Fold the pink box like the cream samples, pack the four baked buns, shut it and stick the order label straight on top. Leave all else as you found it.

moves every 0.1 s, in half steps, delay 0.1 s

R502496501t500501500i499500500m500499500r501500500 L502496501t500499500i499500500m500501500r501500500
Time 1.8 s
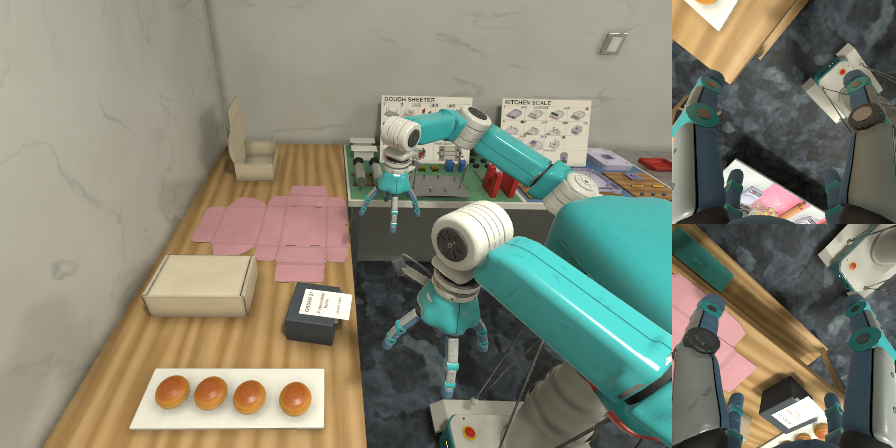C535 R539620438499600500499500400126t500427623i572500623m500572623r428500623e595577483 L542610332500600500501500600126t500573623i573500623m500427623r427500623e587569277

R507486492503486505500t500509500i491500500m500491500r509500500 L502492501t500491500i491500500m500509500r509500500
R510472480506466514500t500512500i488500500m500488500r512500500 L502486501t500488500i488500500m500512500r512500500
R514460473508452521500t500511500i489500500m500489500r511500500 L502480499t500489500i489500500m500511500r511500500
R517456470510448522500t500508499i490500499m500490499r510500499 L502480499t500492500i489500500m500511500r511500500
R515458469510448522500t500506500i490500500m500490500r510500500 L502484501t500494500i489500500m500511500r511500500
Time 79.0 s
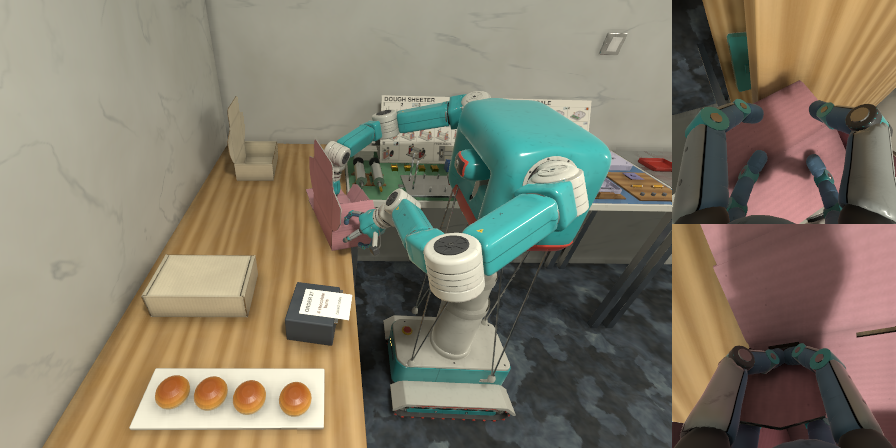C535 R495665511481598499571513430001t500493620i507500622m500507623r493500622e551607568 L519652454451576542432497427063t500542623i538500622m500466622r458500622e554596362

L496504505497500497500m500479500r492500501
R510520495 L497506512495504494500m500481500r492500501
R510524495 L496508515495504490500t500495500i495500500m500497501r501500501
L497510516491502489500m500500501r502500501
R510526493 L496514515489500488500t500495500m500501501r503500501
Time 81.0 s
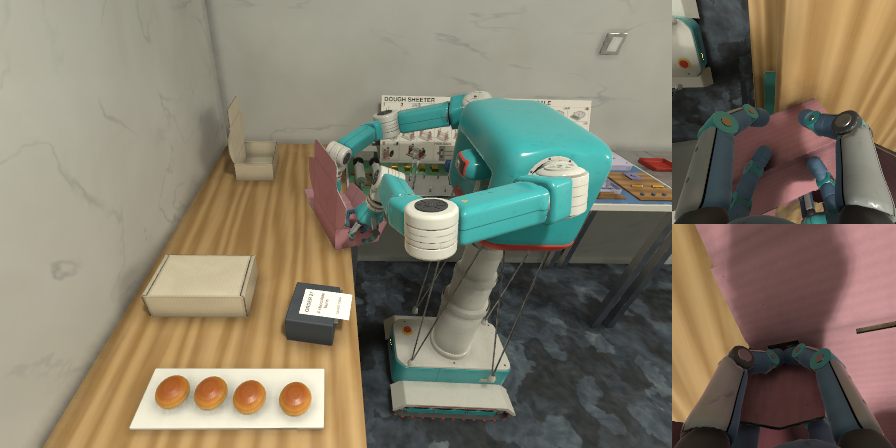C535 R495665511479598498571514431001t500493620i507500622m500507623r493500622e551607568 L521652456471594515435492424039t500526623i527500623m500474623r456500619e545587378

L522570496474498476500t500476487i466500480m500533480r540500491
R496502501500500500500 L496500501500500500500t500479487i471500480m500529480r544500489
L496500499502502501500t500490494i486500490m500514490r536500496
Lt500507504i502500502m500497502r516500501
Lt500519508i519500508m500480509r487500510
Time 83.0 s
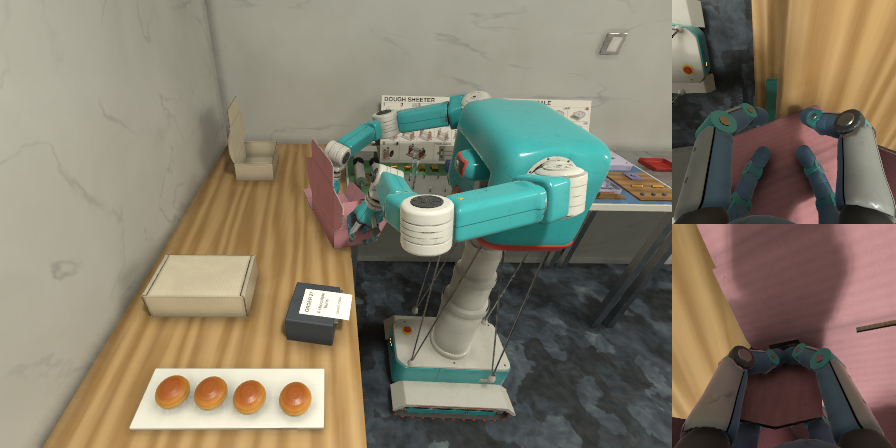C535 R494665512478598499570515430001t500493620i507500622m500507623r493500622e551606568 L521653456471595512436490424044t500529623i528500623m500472623r473500623e544586379

Lr482500502
Lr482500502
hold
hold
hold
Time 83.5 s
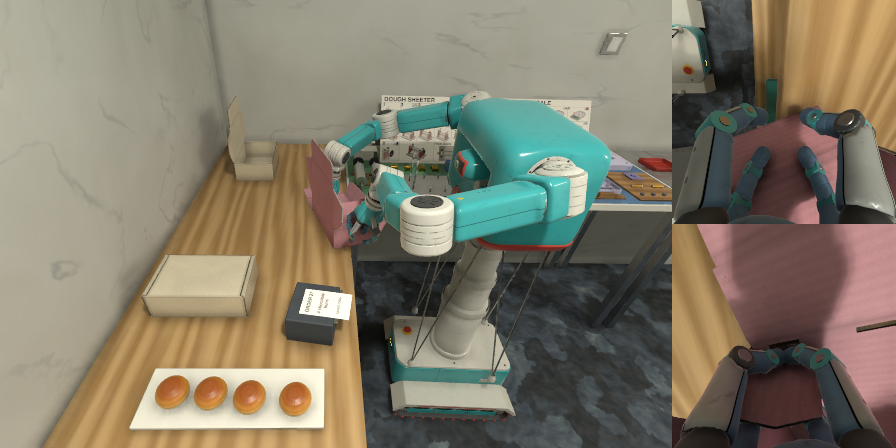C535 R493665512478598499570515430001t500493621i507500622m500507623r493500622e551606568 L521653456471595512436490424044t500529623i528500623m500472623r472500623e544586379

hold
hold
R504510493
R504516493
R506522495
R506526495
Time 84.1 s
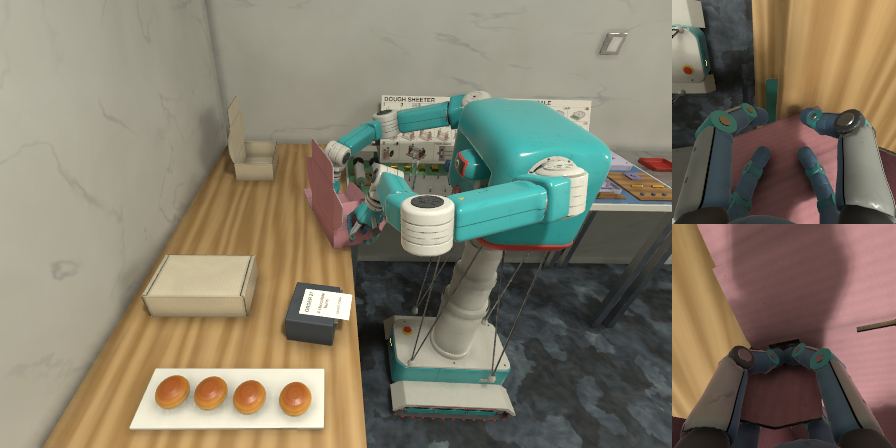C535 R494665512478597499570515430001t500493621i507500622m500507623r494500622e551607568 L522653455471595512436490423044t500529623i528500623m500472623r471500623e544586379

R504526495
hold
Lr484500502
hold
L496498505t500503500i503500500m500497500r481500501
L503496503501502502500
L510494503503504505500t500503500i504500500m500496500r480500501
L513492504502504507500t500509500i510500500m500490500r473500499
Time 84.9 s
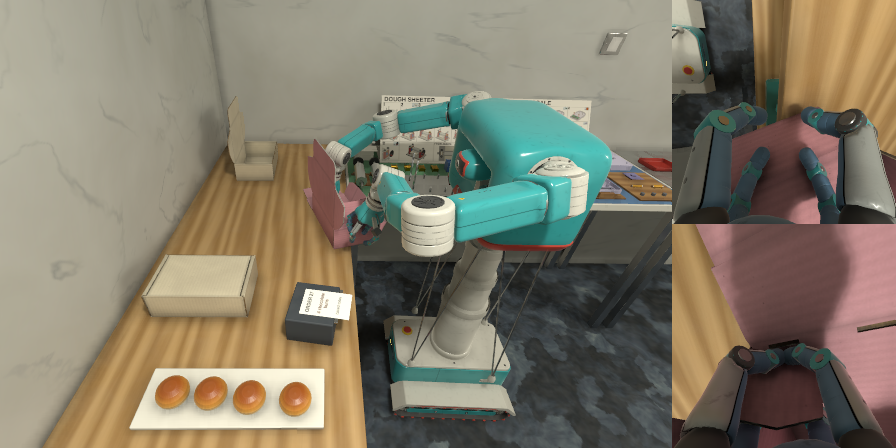C535 R494665512477597499569515430001t500493620i507500622m500507623r494500622e551607568 L523653455470595512436490424048t500531623i531500623m500470623r467500623e545586378

L517490505502504509500r475500498
L521490508499504510500r477500498
L520490510499504512500r480500498
L521488512500506513500r484500498
L524490509500506513500t500505500i505500500m500495500r489500499
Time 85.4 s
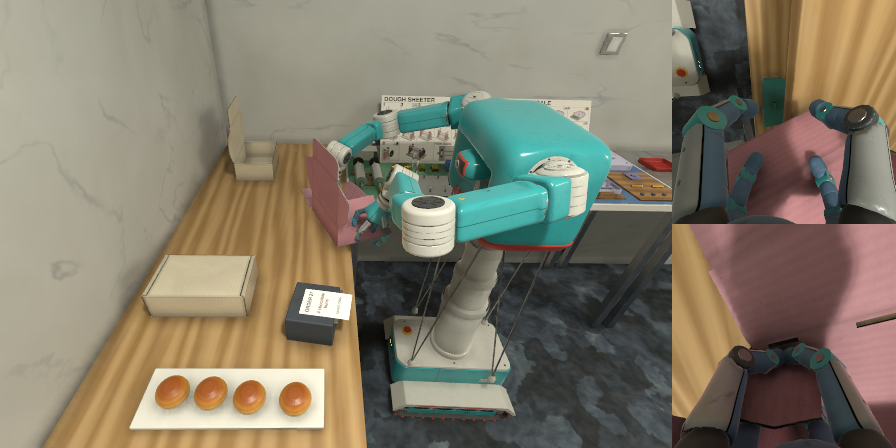C535 R493665512476597498570515430001t500493620i507500622m500507623r494500622e552607569 L528651456462592513435484426066t500539623i540500623m500461623r449500623e544586379

L523492507499506510500t500512500i512500500m500488500r490500498
L520494504499504510500i511500500r502500501
L518496503499502510500r507500501
L518498503499502510500r509500502
L516498503499504510500
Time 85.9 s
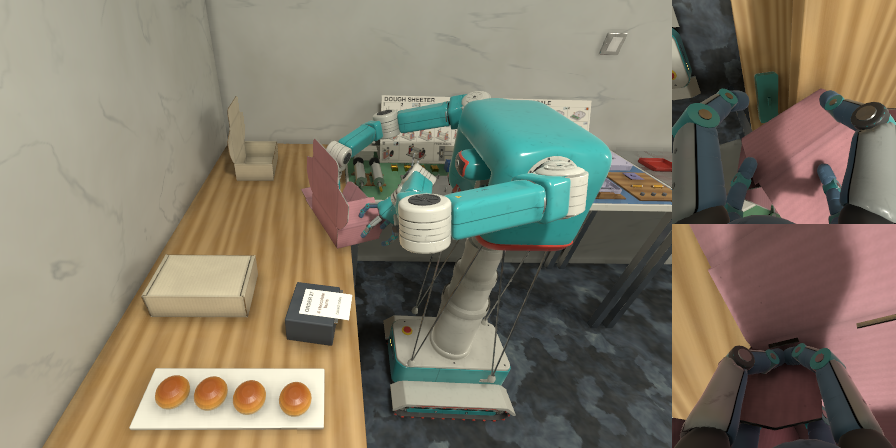C535 R493665512476597498570516430001t500493620i507500622m500507623r494500622e552607569 L534650458453587514435476428088t500551623i550500623m500450623r444500622e543587382

L513498504501504511500
L513498504501502511500
L513500504499502510500r501500500
L515500504502502509500
L513500504504498509500t500505500i505500500m500495500r496500500
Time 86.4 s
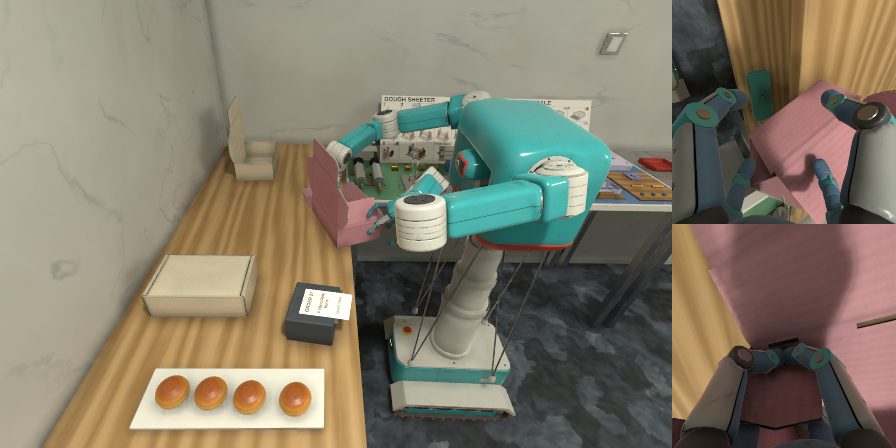C535 R493665512476597498570516430001t500493620i507500622m500507623r494500622e552607569 L539649459445582515435470430089t500551623i551500623m500449623r448500623e543590385

L512502508512488508500t500507500i507500500m500493500r493500500
L511506514523480507500
L508508517529472506500i504500500
L507508519531468507500t500502500i503500500m500497500r498500500
L503506518531470507500t500502500r498500500
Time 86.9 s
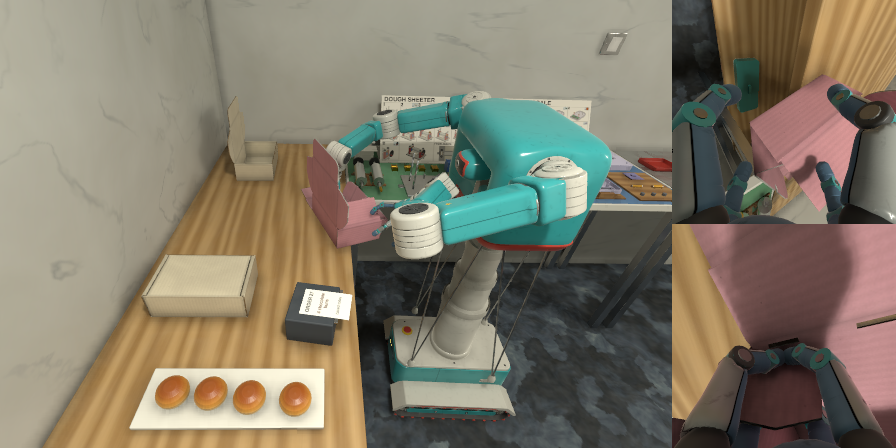C535 R493665512476597498570516430001t500493620i507500622m500507623r494500622e552607569 L542651463436574519450479416102t500558623i558500623m500442623r442500623e543601389

L496506513528474504500
L479504506520482502500
L463500500510492501500
L452496494506496500500
L454496495504500499500t500495500i497500500m500499500r503500500e501478475
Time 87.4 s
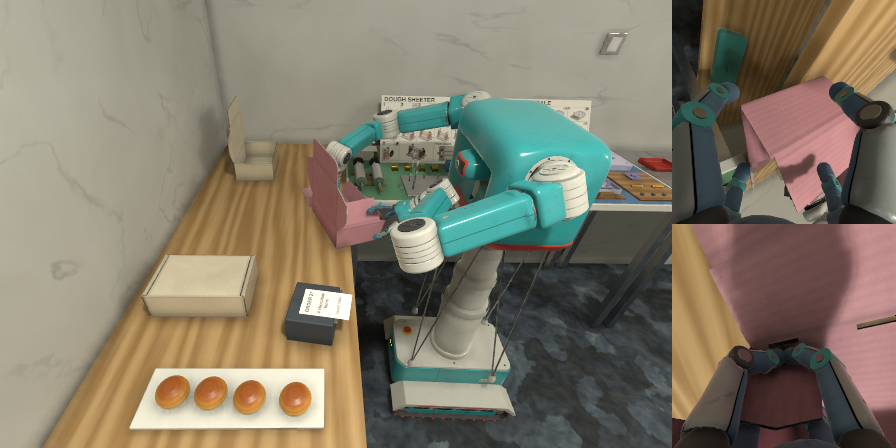C535 R493665512477597498570515430001t500493620i507500622m500507623r494500622e552607569 L538651465430569522465495406106t500560623i559500623m500440623r441500624e545606387

L463498500501504496500i496500500r504500500
L475498507498508493500
L482496511496512493500t500498500i495500501m500507501r504500501
L486496513496512493500t500496501i493500501m500512502r507500501
L491498508497508495500t500495500i493500500m500512501r507500500
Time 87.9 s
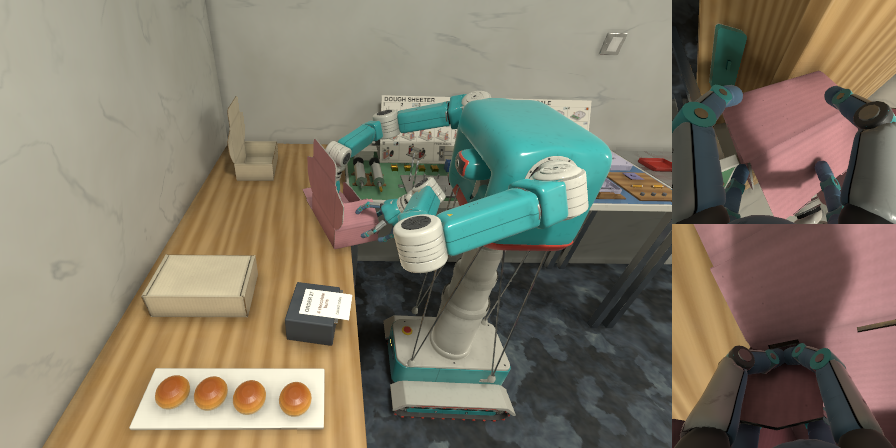C535 R493665512477597498570515430001t500493620i507500622m500507623r494500622e552607568 L531651466435572526459496409102t500555624i554500624m500440623r445500624e545600384

Li494500500m500510501r506500500
Lt500496500i495500500m500508500r506500500
Lt500504499i506500499m500499499r495500499
Lr494500499
L496500501t500499499i500500499m500498499r501500499
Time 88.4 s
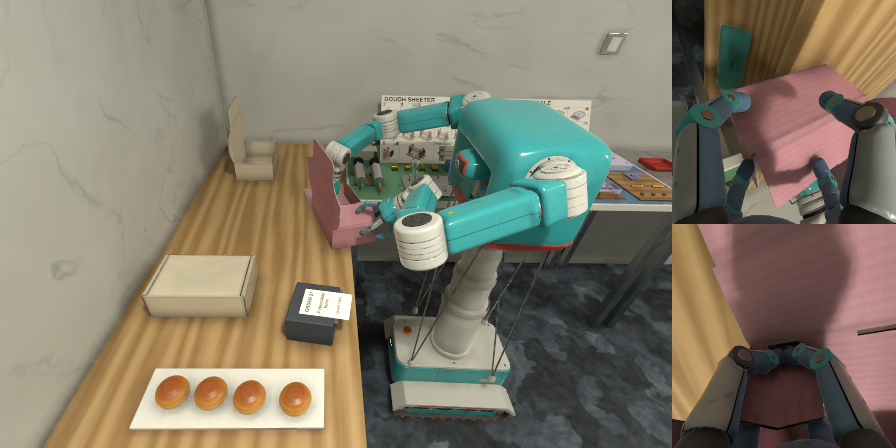C535 R493665512477597498570515430001t500493620i507500622m500507623r494500622e551607568 L530651467437573527457496410092t500551623i550500624m500446623r449500624e545599384

L496502505499500496500t500496500i493500500m500506500r506500500
L495504509498504491500t500493501i488500500m500511501r512500500
L493506508496504491500t500494500i489500499m500512500r511500500
L491508508496504491500t500495500i492500499r510500500
L491510508495504490500m500508500
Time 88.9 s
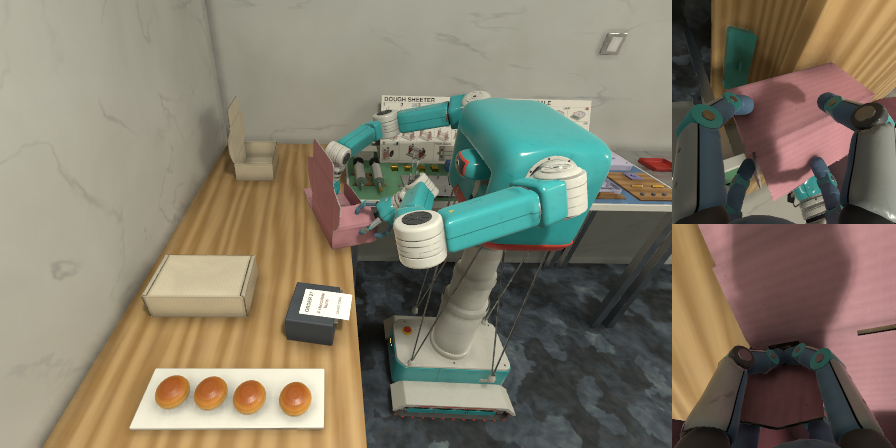C535 R493665512477597498570515430001t500493620i507500622m500507623r494500622e551607568 L530652469442576528454497411082t500546623i541500623m500451623r454500623e544598384

L492510506495502490500i498500500
L493510504493500490500
L495512503491500487500
L497514503489500486500
L497514503489498486500
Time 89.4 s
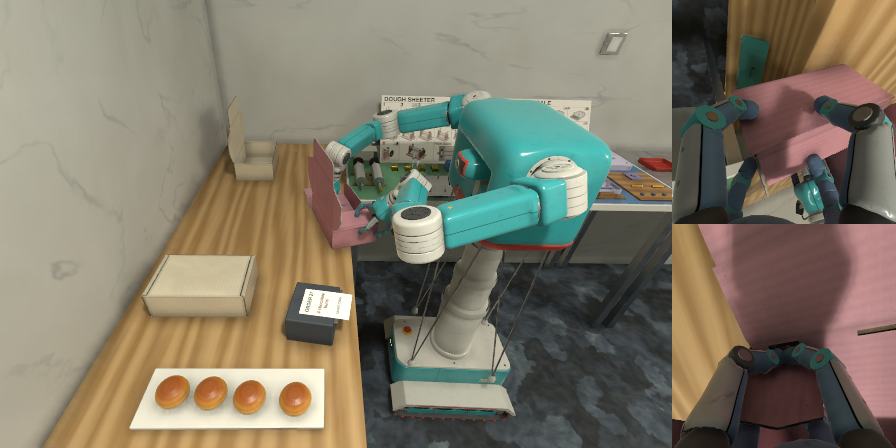C535 R493665512477597498570515430001t500493620i507500622m500507623r494500622e552607568 L530654470450583525452497412078t500544623i538500622m500453623r458500623e543597387

L499514502489498486500
L501516502490498485500
L501518502488496484500
L504522501487496482500t500493499i493500499m500510499r511500500
L504524501487496480500
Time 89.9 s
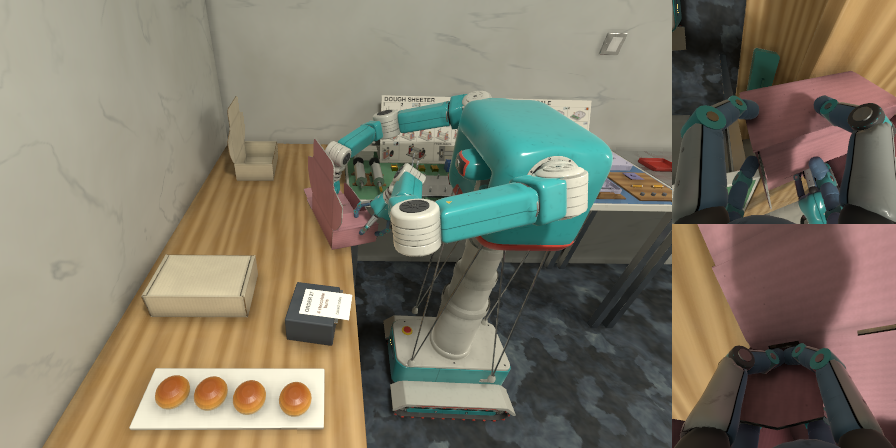C535 R493665512477597499570515430001t500493620i507500622m500507623r494500622e552607568 L530654470457589518454496411075t500544623i538500622m500455623r454500621e542595390

L504526501485498479500t500493499m500509499r514500500
L504528499485498479500t500495500i494500500m500510499r517500501
L506530500486498477500t500496500i494500499
L507532498486498477500t500496500i493500499m500511499r520500502
L507534496484500477500t500496499i492500498m500511498r523500501
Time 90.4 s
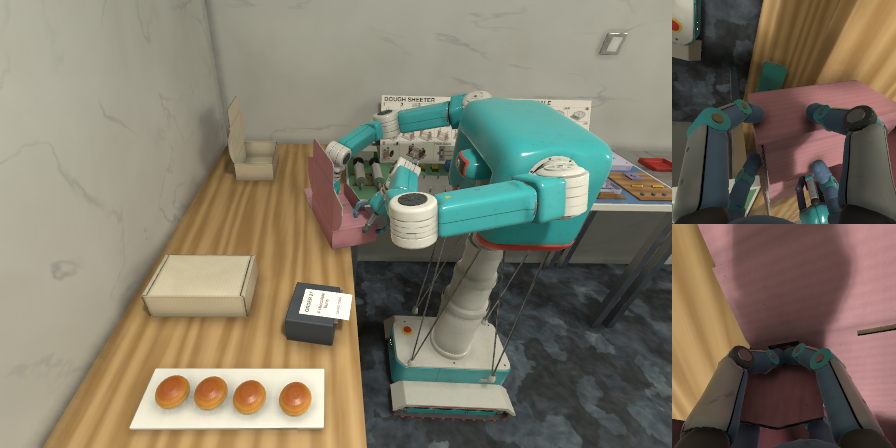C535 R493665512477597499570516430001t500493621i507500622m500507623r494500622e552607568 L531653470465593511457495410060t500534622i533500622m500461623r450500620e541593394

L507536496484500477500t500495499i490500498m500513498r526500500
L507540496482500476500t500494498i489500497m500514497r529500499
L511550497481500474500t500495499i489500497m500515497r531500499
L515560498479498473500t500496499i488500496m500515496r533500499
L520572502477500470500t500496499i488500496m500516496r535500499
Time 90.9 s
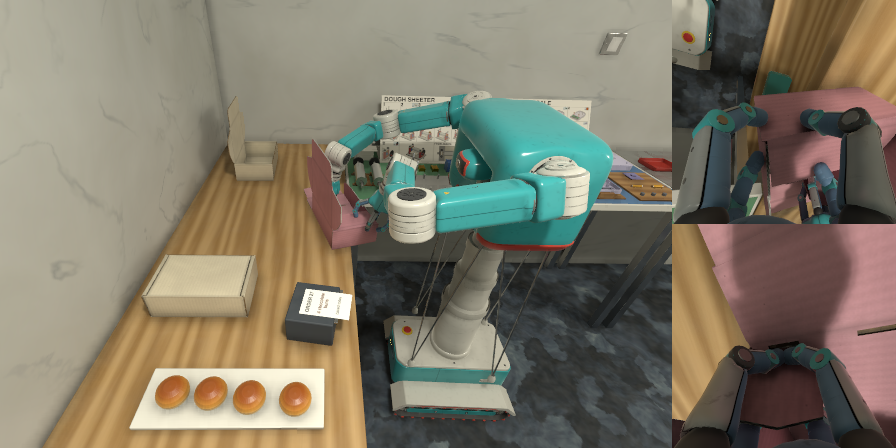C535 R493665512477597499569516430001t500493621i507500622m500507623r494500622e552607568 L532653470470595505459492409049t500528621i528500622m500465622r446500618e541592397

R496502501500500500500 L493500502502502501500t500494499i486500495m500517495r539500499
R495502503500500500500 Lt500499500i498500500m500504500r518500498
Lt500493498i495500499m500505499r510500499
L501498502497500495500t500489497i494500499m500506499r506500500
Lt500488497i492500498m501508498r507500499
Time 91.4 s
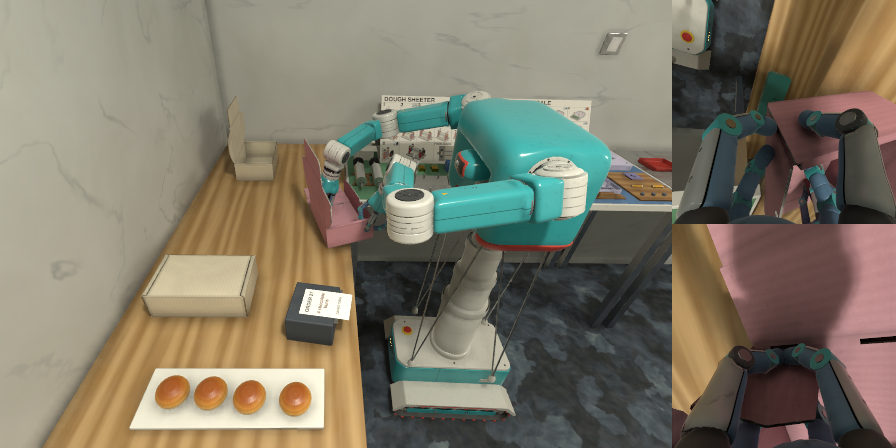C535 R492664512476597498569516430000t500493621i507500622m500507622r494500622e551606569 L532654470470595505459492409035t500526621i518500619m500479620r477500620e541592396

L498496499t500487496i491501497m501509497r509501498
Lt500486494i490501495m502510496r512501496
Lt500484493i489501494m502511495r514501495
Lt500483493i488501495m502511496r514501495
Lt500482492i487502494m502511495r513502495
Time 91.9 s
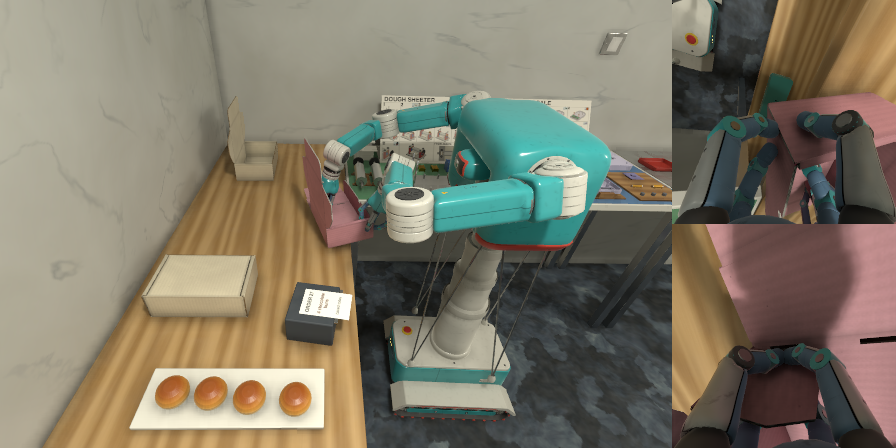C535 R492664512476597498569516430000t500493621i507500622m500507622r494500622e551606569 L532654470471596505459492409029t500524622i514500619m500483619r481500621e541592396

Lt500481491i486502493m503512495r512502495
Li486502492m503512494r511502495
Lt500481490i486502491m504512494r511503494
Lt501481490i485503491m504512494r512503494
Lt501483492i487503492m505510495r511503495
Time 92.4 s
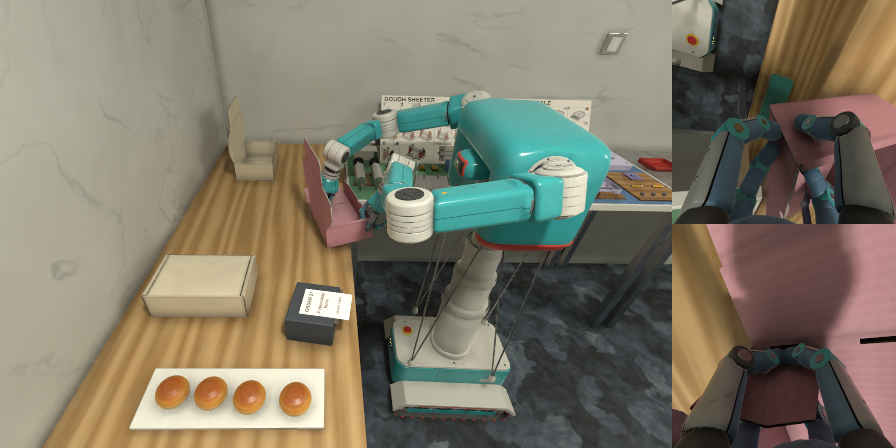C535 R492664512476597498569516429000t500493621i507500622m500507622r494500622e551606569 L532654470471596505459492409022t500521621i511500619m500486618r485500620e541592396

Lt501486493i490503494m505507497r508504497
Lt501488494i492504495m505503499r504504498
Lt501490495i495504497m505500500r501504499
R507512496 L497498503498500499500t500494497i497502498m503500500r500502500
R507514496 L498504501495502494500t500499500i499500500
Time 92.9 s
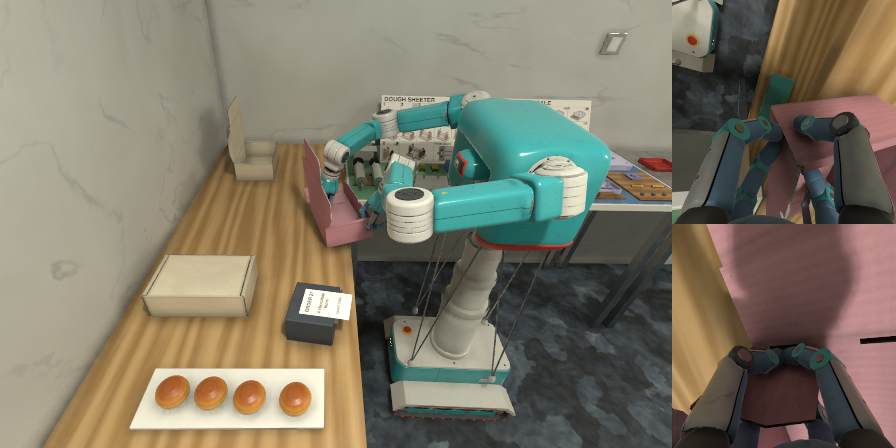C535 R492664512476597498569516429000t500493621i507500622m500507622r494500622e551606569 L532654470471596505459492409021t500521621i510500618m500487618r484500620e541592396

R507518496 L499508502492506491500t500501500i501500500m500499500r500500499
R507520496 L500512500489506488500t500502500i503500500m500498500r498500500
R507520496 L500512500489506488500t500502499i504500500m500496500r497500500
R505522497 L501512498489506488500t500504500i510500501m500491502r492500501
R505522497 L501508498491506489500t500505500i516500503m500486504r489500502
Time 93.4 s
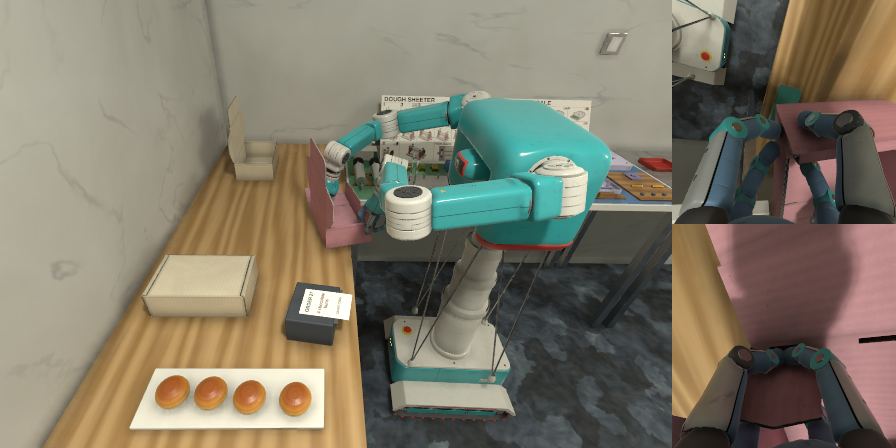C535 R492665512475597498569516429000t500493621i507500622m500507622r494500622e552607569 L533657470481598497454489412030t500528622i514500619m500484618r481500620e541593400

L500504500t500505500i515500503m500487504r488500502
R505522497 Lt500505500i510500503m500491503r489500502
Lt500502501r491500502
Lt500498501m500498501
hold
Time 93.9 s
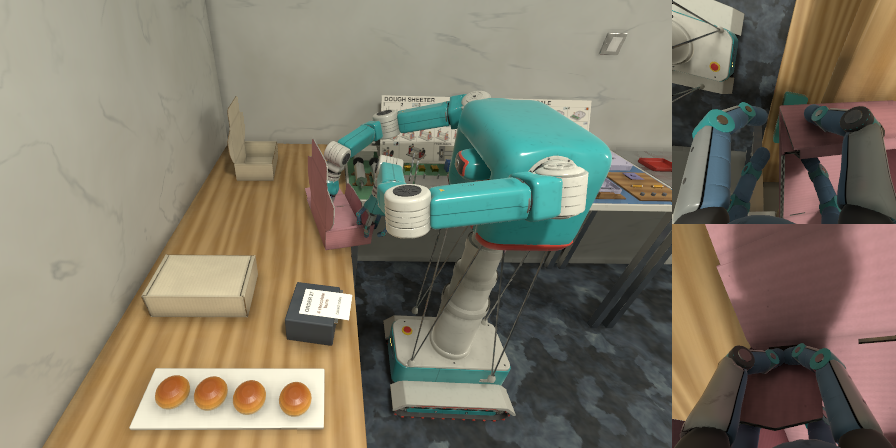C535 R492665512475597498569516429000t500493621i507500622m500507622r494500622e552607569 L533658470484599495452488413050t500534623i530500623m500470623r465500623e540593401

Lr500500501
L497500497r501500500
Lr503500500
L496500499r504500500
Lr505500500
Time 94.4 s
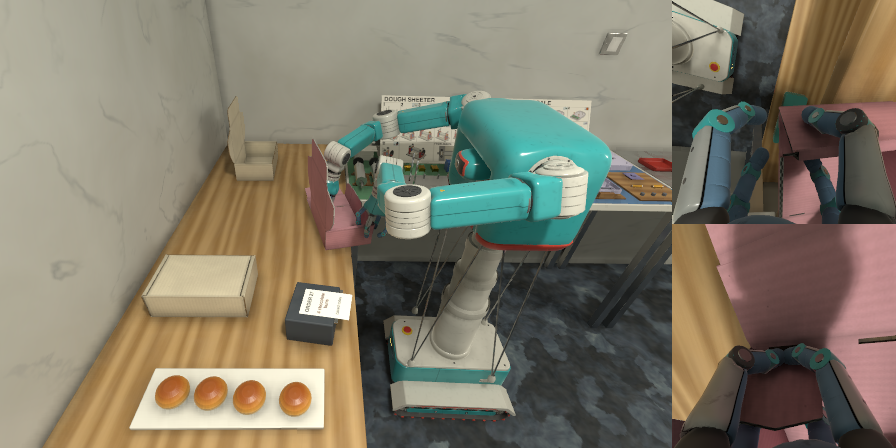C535 R492665512475597498569516429000t500493621i507500622m500507622r494500622e552607569 L533658469484599495452488413048t500531623i530500623m500470623r464500624e541593401

Lr505500499
Lr505500499
Lr505500499
L497510497r506500499
L495522494
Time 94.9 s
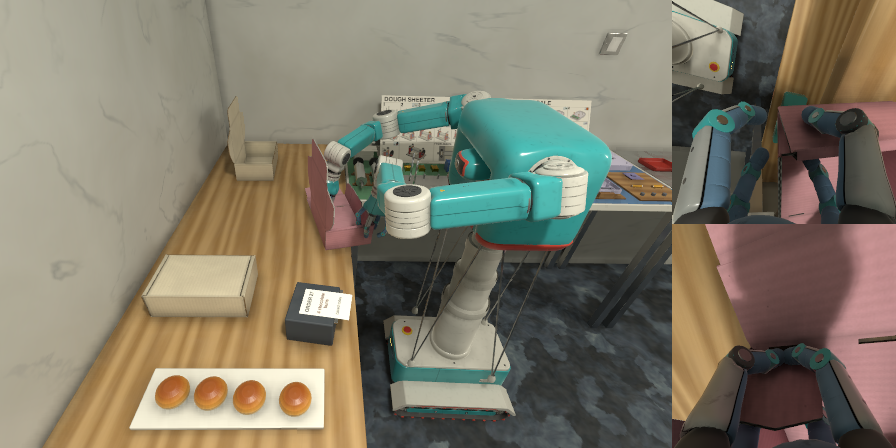C535 R492665512475597498569516429000t500493621i507500622m500507622r494500622e552607569 L532659469484599495452488413048t500531623i530500623m500470623r468500624e541594400

L496528493500502500500r505500499
L496528493t500497500i498500500m500502500r503500499
L496520493498502499500t500494500i495500500m500505500r501500500
L497508495r499500500
L499500496t500494500i495500500m500505500
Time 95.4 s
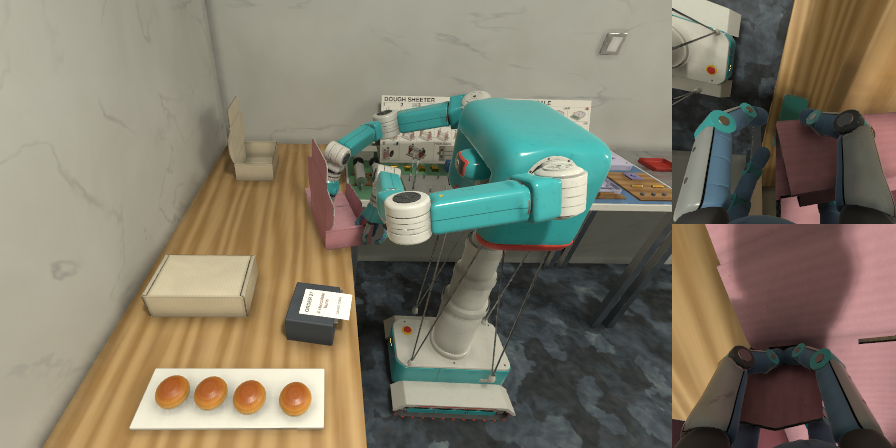C535 R492665512475597498569516429000t500493621i507500622m500507622r494500622e552607569 L532665468484599495451487414040t500526623i527500623m500473623r470500623e541597400

L499500496t500494500i495500500m500505500
L499500496t500494500i495500500m500505500
L499500496t500494500i495500500m500505500
L499500496t500494500i495500500m500505500r500500501
L499500496t500494500i495500500m500505500
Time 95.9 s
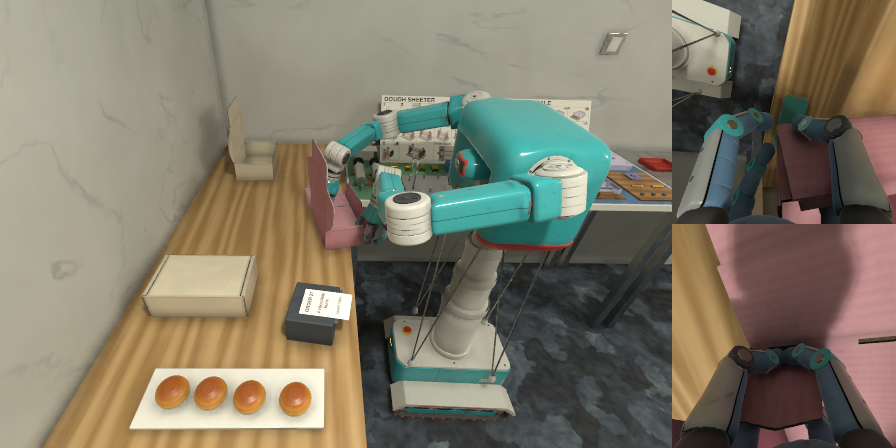C535 R492665512475597498569516429000t500493621i507500622m500507622r494500622e552607569 L532665467484599495451487414024t500517624i520500623m500480623r468500623e541597399

L499500496t500494500i495500500m500505500
L499500496t500499500i495500500m500505500
L497500495i495500500m500501500r501500499
L497500495t500501499i495500500
L499500496i495500500
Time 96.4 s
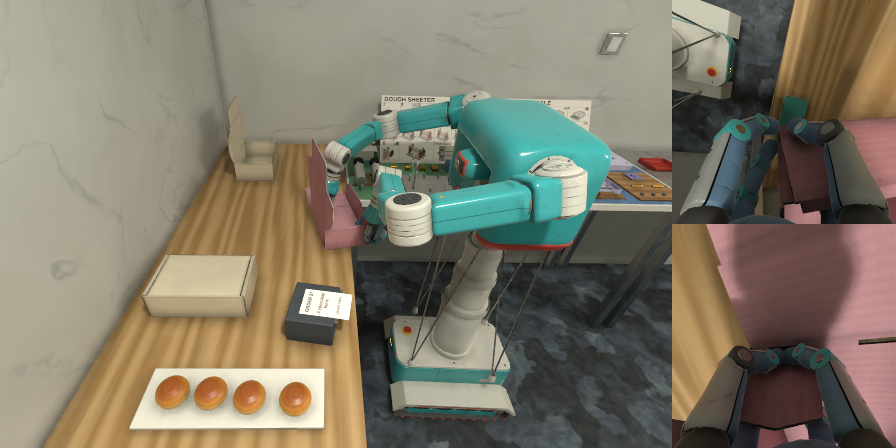C535 R492665512475597498569516429000t500493621i507500622m500507622r494500622e552607569 L532665466484599495451487414018t500515624i514500623m500483624r467500623e541597398

Li495500500r501500500
L499494498i494500500r501500500
L499490498i494500500r501500500
L499488498r501500500
L499486498t500492496i487500492m500513494r515500496
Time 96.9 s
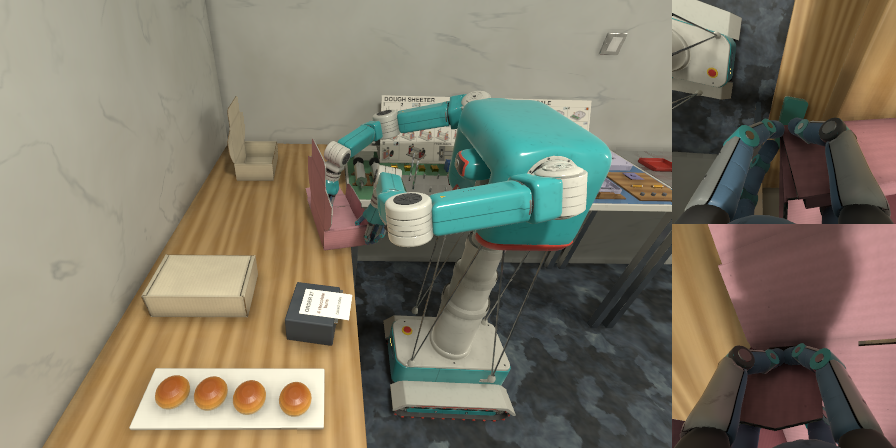C535 R492665512475597498569516429000t500493621i507500622m500507622r494500622e552607569 L532663465484599494451487414018t500515623i508500625m500483623r464500624e541596397

L498494499t500482489i474500479m500527483r530500488
L499502504t500475482i466500466m500535472r541500477
L498504506t500480486i472500474m500525480r529500485
Lt500479485i471500472m500525479r528500485
Lt500480485r517501492
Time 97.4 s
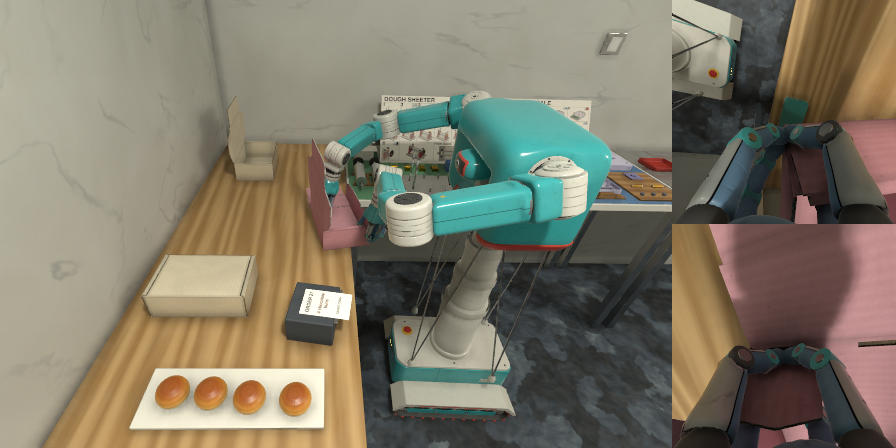C535 R492665512475597498569517429000t500493621i507500622m500507622r494500622e552607569 L533663465485599494451487414001t500508620i502500620m500493618r483500618e541596397

Lr517501492
Lt501483488i473500475m500524481r515502493
Lt501487492i478500482m500518487r509503497
Lt501490494i482500486m500514491r503503499
Lt501492495i485500489m500511493r500504501
Lt501493496i487500491m500509495r497505501
Lt501494497i489500492m500508496r496505502
Lt501495497i490500493m500507496r496506501
Lt501494496m500507496r496506501
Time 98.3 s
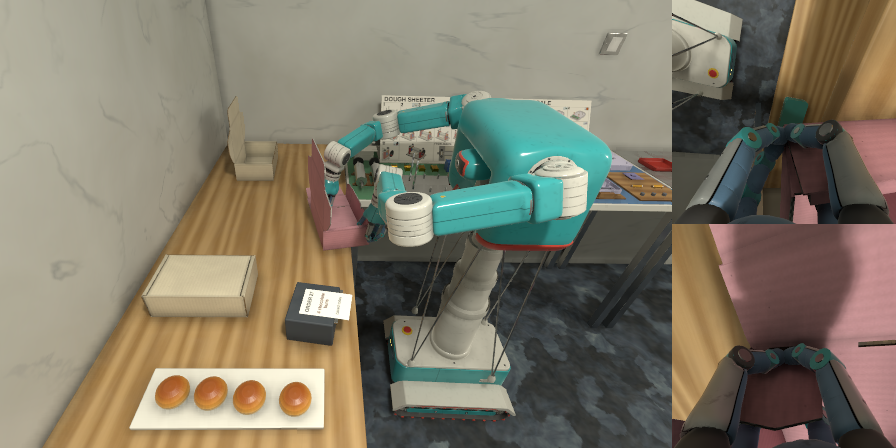C535 R492665512475597498569517429000t500493621i507500622m500507622r494500622e552607569 L533663465484599494451487414004t500509620i503500621m500492619r479500620e541596397

Lt501492496i489500493m500508496r505500498
Rt500517489i474500480m500472478r527500479 Lt501493497i489500494m500508497r505500498
R507518498500500492500t500506496i490500494m500489494r510500494 Lt501494497m500507497
R506516500499500489500t500499500i501500500m500501500r499500500 Lt501494497r500500501
R506512500500500487500t500498500i502500500m500502500r498500500 Lt501494497
R508510500500498487500t500497500i503500500m500503500r497500500 Lt501494497i489500493
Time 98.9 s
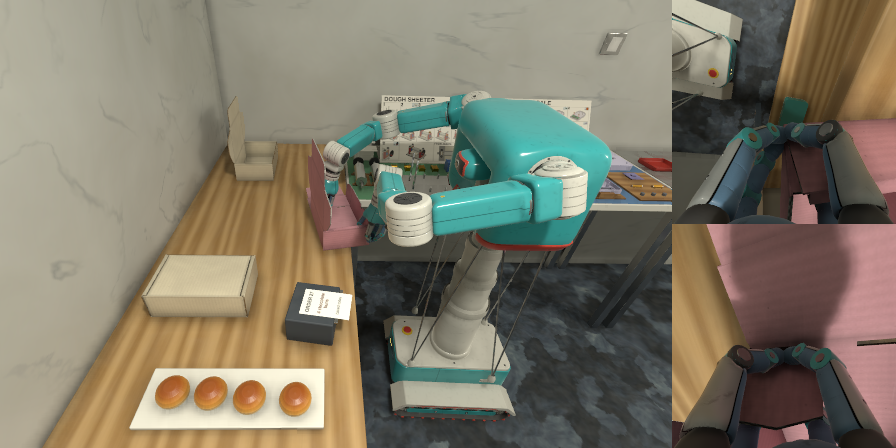C535 R492665512478597498569514429003t500491621i508500622m500508623r492500622e551607568 L533663465485599494451487414004t500510621i503500621m500492620r480500620e541596398

R508506500499500489500t500496500i504500500m500504500r497500500 Lt501494497r500500499
R509502498498500491500t500490501i510500501m500513501r490500500 Lt501493497r501500499
R509498498500500492500t500488502i512500501m500515501 Lt501493497
R506492500500500492500t500489502i513500502m500515501r492500501 Lt501493497
R503470503499496496500t500498501i511500502m500512501r495500501 Lt501496499i491500496m500506498r501500500
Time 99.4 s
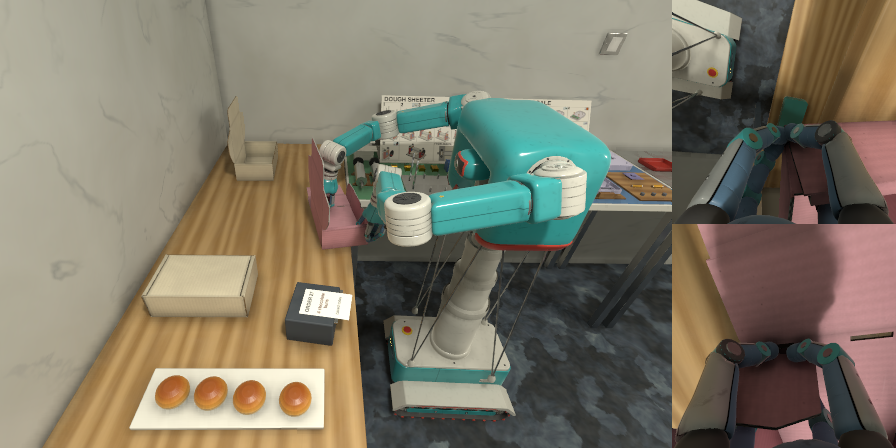C535 R493666513486599498570508429024t500480622i517500622m500517622r483500622e551606567 L532663466484599494451487414003t500508621i502500621m500492620r479500620e541596398

R501444502501492498500t500502501i505500501m500503501 Lt501499500i494500497m500504499r500500501
R503432503502490501500i498500501m500497501r499500501 Lt501498499i493500496m500505498
R504432501500488500500t500503500i496500500m500497500r503500500 Lt501497499i492500496m500506498r502500500
R507438492496488499500t500506500i495500500m500495500r504500500 Lt501497499r502500499
R509446478492488500500i494500500m500495500r505500500 Lt501497499r503500499
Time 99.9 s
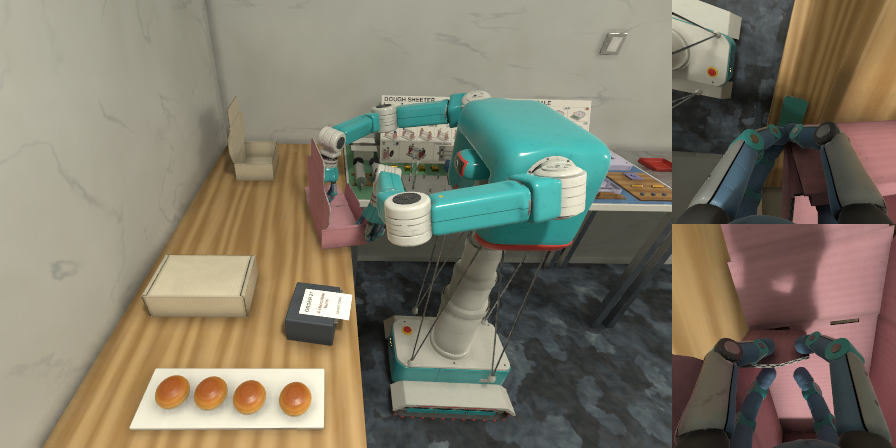C535 R494651513488599497575507434028t500480623i521500623m500522623r481500623e550599569 L532663466484599494451487414004t500508622i502500622m500491621r478500621e541596398

R516460453484488499500t500500499i495500500r505500500 Lt501497499m500507497
R522472433475488499500t500497500i494500500m500495500r505500500 Lt501497499
R528482419471486498500i494500500m500495500r505500500 Lt501498499r504499498
R528484412468486497500i494500500m500495500r505500500 Lt501498499r504499498
R528486410468486497500i494500500m500495500r505500500 Lt501498499r504499498
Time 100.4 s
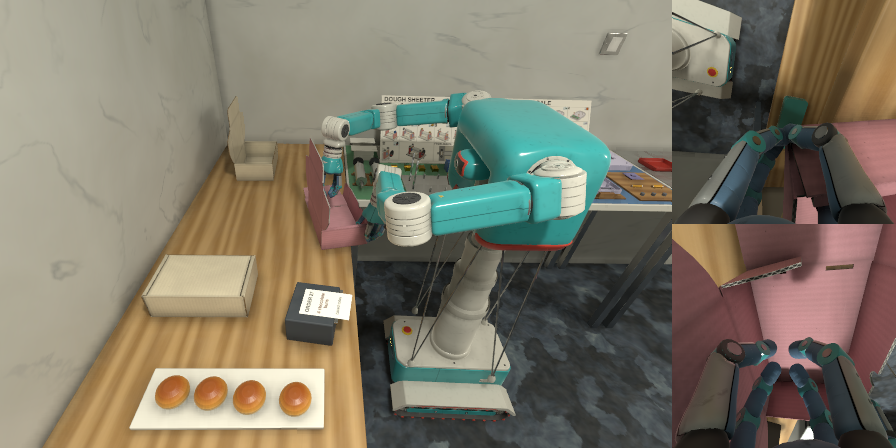C535 R499643497490597476583494444020t500481623i514500624m500515623r488500623e549601566 L532663466484599494451487414003t500507622i500500621m500491622r478500621e541596398

R528490410466486496500i494500500m500494500r506500500 Lt501498499r504499498
R526496410463488498500i494500500m500494500r506500500 Lt501498499r504499498
R524504411463490498500i493500499m500494500r506500500 Lt501498499r504499498
R523510409463492498500m500494499e510542467 Lt501498499r505499498
R519514414463492498500t500501499i497500498m500496498r503500498e511542468 Lt501498499r505499498
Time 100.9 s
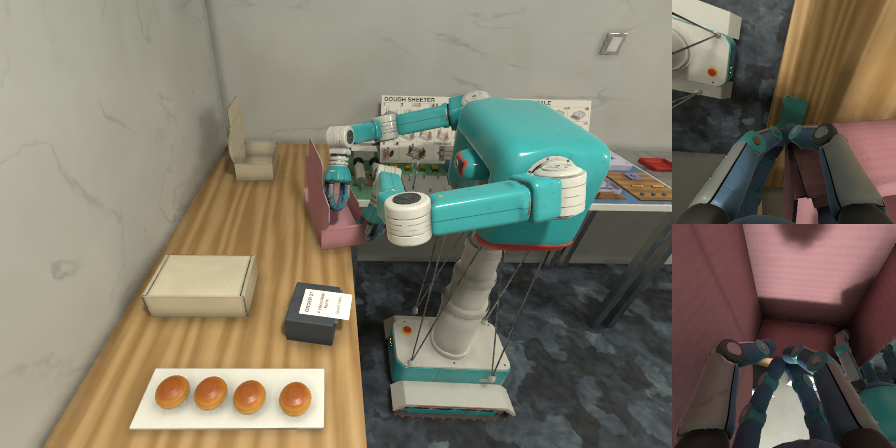C535 R506642472498584445588475459015t500481623i506500624m500509625r494500625e550611558 L532664466484599494451487414003t500507622i500500621m500491622r478500620e541596398

R511510447477496500500t500512495i482500489m500482489r518500488 Lr505498498
Rt500504500i497500499m500494499r503500499 Lr505498498
Rt500503501 Lr505498498
R502500501500500500500t500500502 Lr505498498
R502500501t500503501 Lr505498498
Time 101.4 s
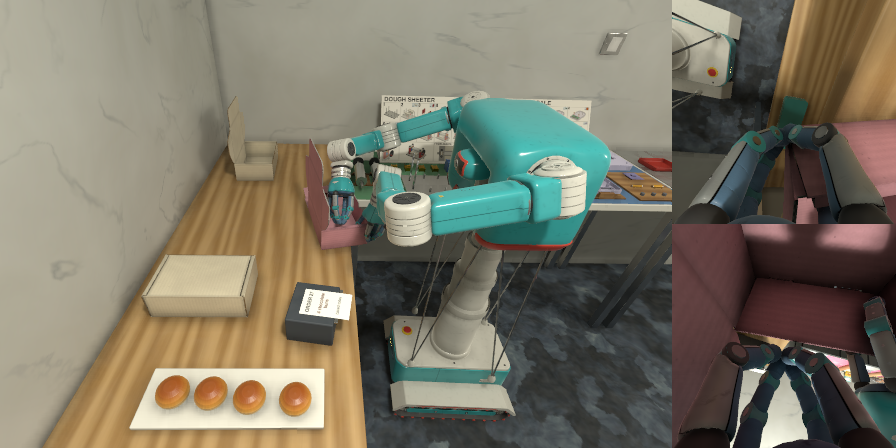C535 R508644462499575434588470465009t500486623i506500625m500509626r494500625e551614555 L532664466484599494451487414003t500507622i500500621m500491622r478500620e541596398

Rt500505500m500494497r503500498 Lr505498498
R497496503500498500500t500505500 Lr505498498
R492496506t500505500 Lt500499499r505498498
R494496505500498500500t500506499 Lr505498498
Rt500506499 Lr505497498
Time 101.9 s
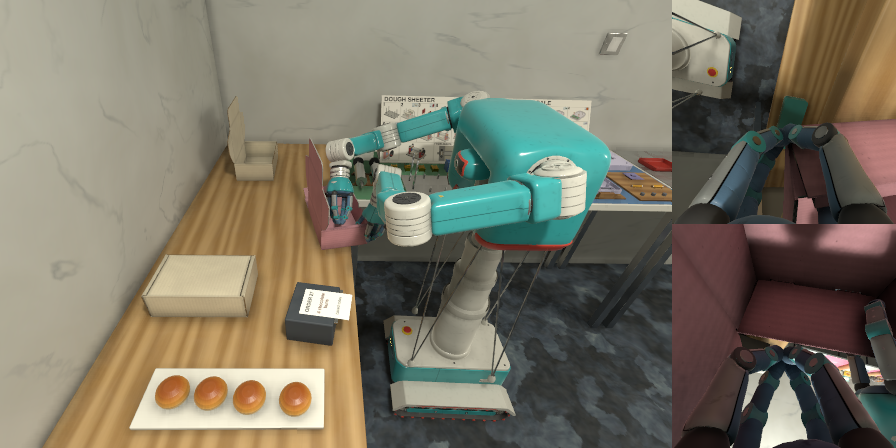C535 R507644463500575434589469466004t500491624i506500625m500508626r494500625e551614555 L532664466484599494451487414003t500507622i500500621m500491622r478500620e541596398

Rt500505497i491500495m500489494r509500495 Lr505497498
Rt500505496 Lr505497499
Rt500505497 Lr505497499
Lr505497499
R504498499 Lr505497498
Rm500490495r508500496 Lr505497498
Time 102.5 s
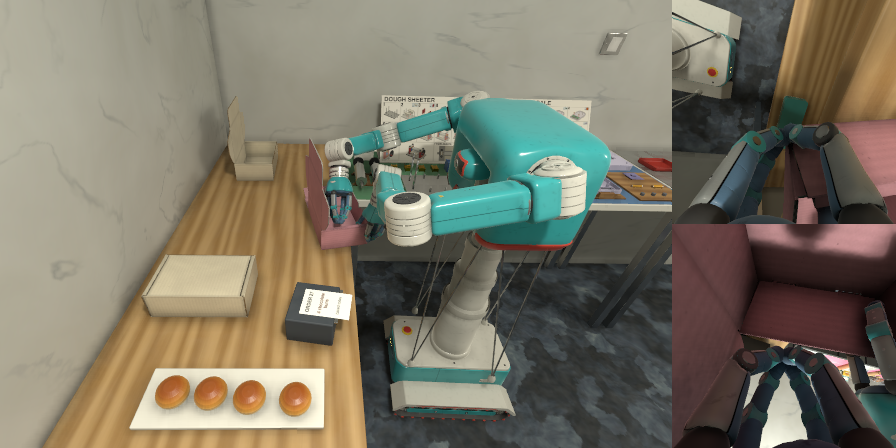C535 R507644463501575434589469466002t500492624i506500624m500508625r494500624e551614554 L532664466484599494451487414004t500508621i500500621m500491622r479500621e541596398

R504498501 Lr505497498
Ri492500496 Lr504497498
Lr504497499
Lt500499500r504497498
R501500498 Lr504497498
R498508499499500502500 Lr505497498
R496516499m500491495r507500496 Lr504497498
